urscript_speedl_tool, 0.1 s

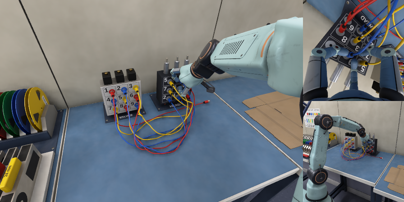R 124 343 563, -22 73 64, -90 10 -42, 25, tips 0 -22 132, 19 11 132, -15 11 131. Base. Head -18 38. Camera 488, 0 62 79, 100 0 0

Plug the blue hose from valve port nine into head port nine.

speedl(in_tool([0.009, 0.001, -0.038, -0.01, 0.07, 0.03]), a=5)
rq_move(201)
set_thumb([0.000, 0.000, 0.000])
set_index([0.000, 0.000, 0.000])
set_middle([-0.016, -0.001, 0.002])
set_base([0.000, 0.000, 0.00])
set_head([0.00, 0.00])
